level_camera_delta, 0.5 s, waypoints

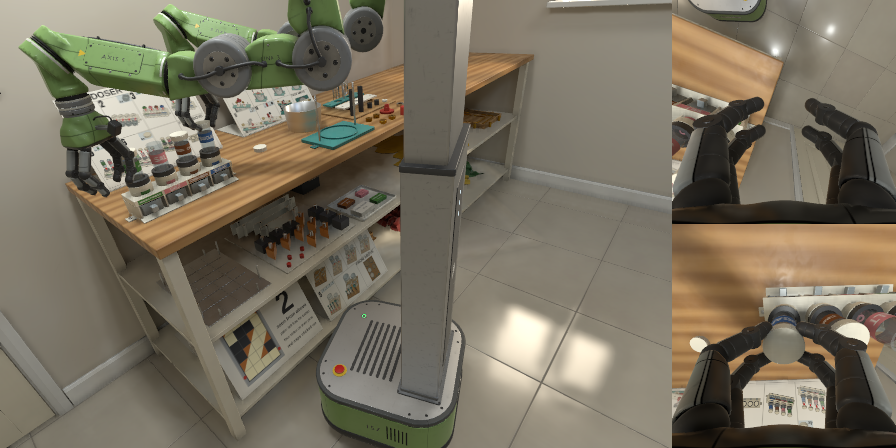R -410 306 1075, 2 100 -4, -67 -2 -75, 24, tips 20 -20 145, 18 21 145, -18 20 145, -18 -20 145. L -508 315 735, 0 100 0, -37 0 -93, 45, tips 19 30 146, 18 -30 147, -18 -30 146, -18 31 146. Base. Camera 1333, -5 53 85, 100 9 0

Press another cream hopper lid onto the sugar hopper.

R501499499500500500485t496527486i506460477m506462478r506539478 L501500500500500500501t500500500i500500500m500500500r500500500 B500500500
